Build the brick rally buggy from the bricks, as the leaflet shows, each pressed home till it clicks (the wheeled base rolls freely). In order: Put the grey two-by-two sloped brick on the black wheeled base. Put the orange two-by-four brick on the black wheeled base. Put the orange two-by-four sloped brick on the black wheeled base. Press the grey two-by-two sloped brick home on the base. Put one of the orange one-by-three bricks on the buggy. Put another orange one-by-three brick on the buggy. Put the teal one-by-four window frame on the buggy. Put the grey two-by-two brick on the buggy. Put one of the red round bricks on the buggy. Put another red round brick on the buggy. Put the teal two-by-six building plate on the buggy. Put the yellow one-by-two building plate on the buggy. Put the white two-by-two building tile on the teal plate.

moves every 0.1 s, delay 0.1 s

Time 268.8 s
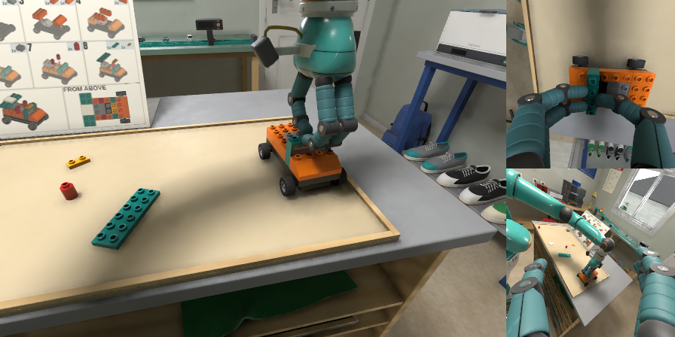C536 R564459268418523553540458581126t500425646i512574647m488574647e629508202 L519541324502600494470506595010t500516629i512489630m488489630e452482294 E505535

hold
hold
L500503500
L500500500t500498500i500501500m500502500
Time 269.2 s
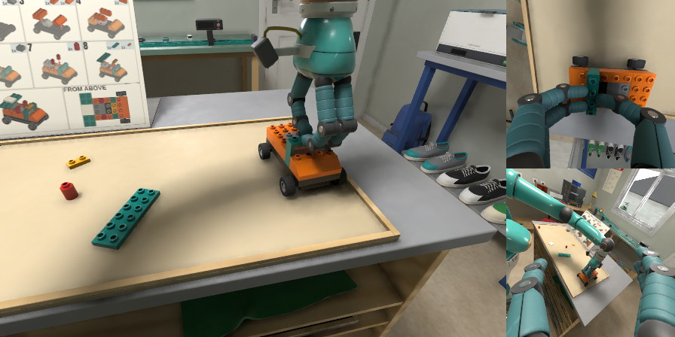C535 R564459268418523553540458581126t500425646i512574647m488574647e629508202 L519541324502600494470506595010t500516629i512489630m488489630e452482294 E505535

Lt500499500m500501500
L500500500t500501500i500499500m500499500
Lt500503500i500498500m500498500
Lt500504500i500496500m500496500
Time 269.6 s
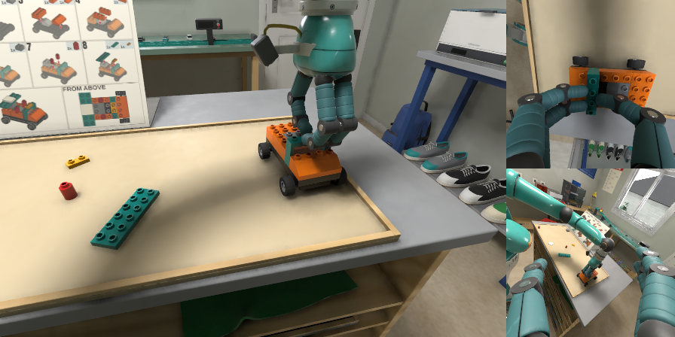C536 R564459268418523553540457581126t500425646i512574647m488574647e629508202 L518541324502600494470506595011t500516629i512488631m488488631e452482294 E505535

Lt500505500i500493500m500493500
Lt500503500
Lt500501500
Li500498500m500498500
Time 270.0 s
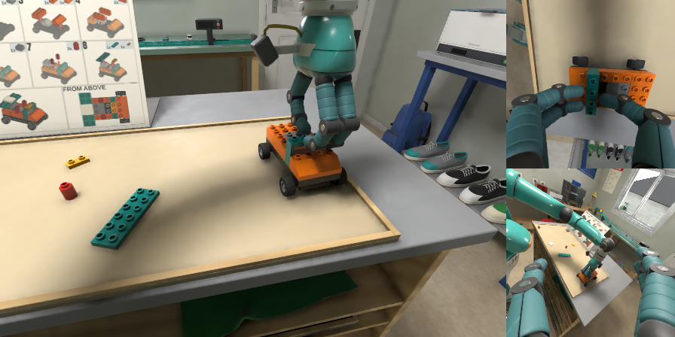C536 R564459268418523553540457581126t500425646i512574647m488574647e629508202 L518541324502600494470506595022t500521629i512482631m488482631e452482293 E505535

hold
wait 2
L496495500503500498500
L490490501506500496500
L480491501512500492500
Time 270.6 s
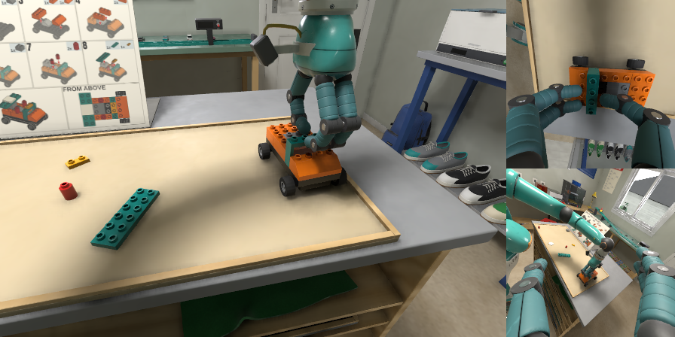C536 R564459268418523553540457581126t500425646i512574647m488574647e629508202 L517539324503600497470504595023t500521629i512481631m488481631e446481294 E505535

L472495501518500489500
L464496501522501487500t500505500i500494500m500494500
L454496501527501488500t500510502i500490500m500490500
L444498501529501490500t500509501
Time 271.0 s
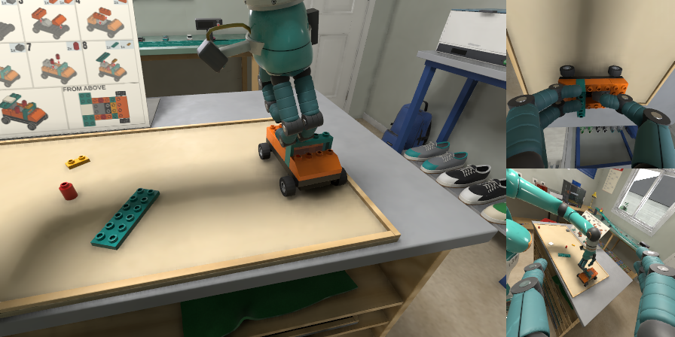C536 R564459268418523553540457581126t500425646i512574647m488574647e629508202 L507537325517596521469485594024t500521629i512480631m488480631e426483293 E505535

L439499501526501495500
L438499505523500500500
L439499513519499505500t500501499
L440500519513498508500e462486474
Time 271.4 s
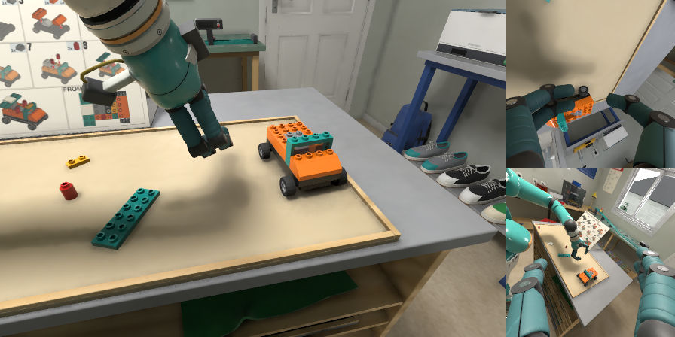C536 R564459268418523553540457581126t500425646i512574647m488574647e629508202 L481536327524579556468452581042t500530630i512471631m488471631e395486280 E505535

L438500518508497511500e468479477
L434501514504497513500e471477477
L434501509502497513500e474477476
L434501505501497513500e476477474
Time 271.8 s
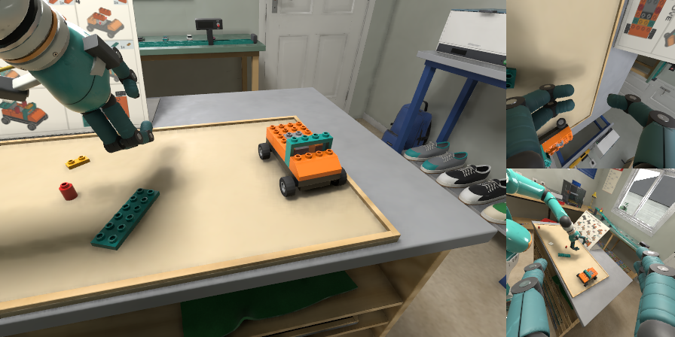C536 R564459268418523553540457581126t500425646i512574647m488574647e629508202 L453535334510573568475436573042t500530629i512471631m488471631e379478268 E505535

L434500500500497513500e478477473
L433502496499497514500e481477473
L434503493498497513500
L434500495496497512500
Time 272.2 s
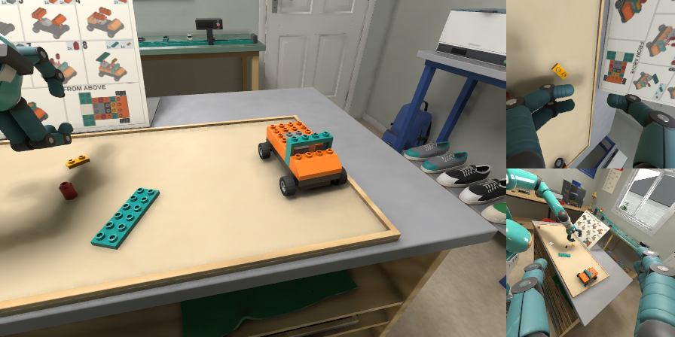C536 R564459268418523553540458581126t500425646i512574647m488574647e629508202 L423536334492573568485432572042t500530629i512471631m488471631e369468256 E505535

L434503499491498511500
L434503505486498508500
L433504507480499504500
L436504508477500500500
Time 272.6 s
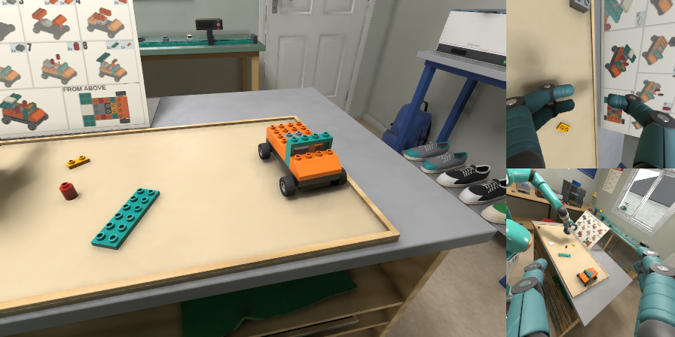C536 R564459268418523553540457581126t500425646i512574647m488574647e629508202 L390537333478581555492443582042t500530629i512471631m488471631e365458246 E505535

L445504507476501496500
L455505506475501492500
L464506505477501491500
L473507504481502491500
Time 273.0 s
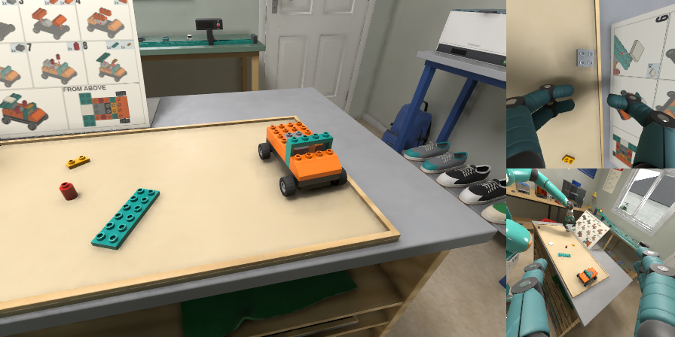C536 R564459268418523553540457581126t500425646i512574647m488574647e629508202 L367539336487596523490476596042t500530629i512471631m488471631e368461254 E505535

L478509504483502491500
L484512502487501493500
L490515501493500496500
L494513500497500499500
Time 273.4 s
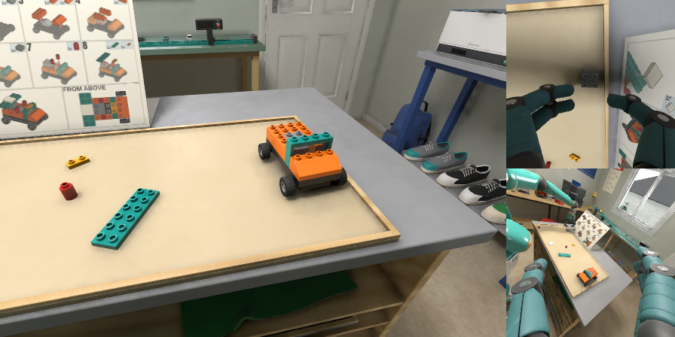C536 R564459268418523553540458581126t500425646i512574647m488574647e629508202 L360543336499600503490497599042t500530629i512471631m488471631e374468263 E505535

L497508500499500500500
hold
hold
hold
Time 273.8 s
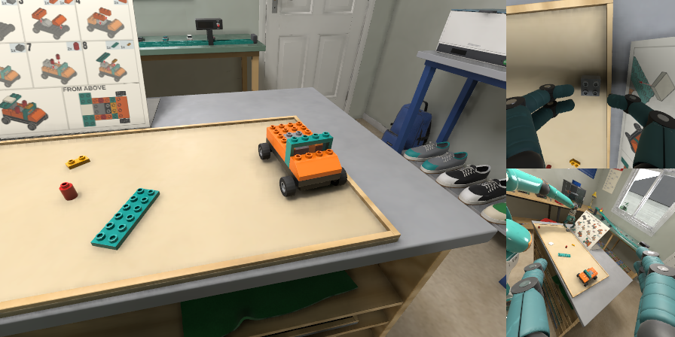C536 R564459268418523553540457581126t500425646i512574647m488574647e629508202 L359546336500600500490500600042t500530629i512471631m488471631e377471266 E505535

L500500500
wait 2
L500506499
L499513498500499500500
L499515499
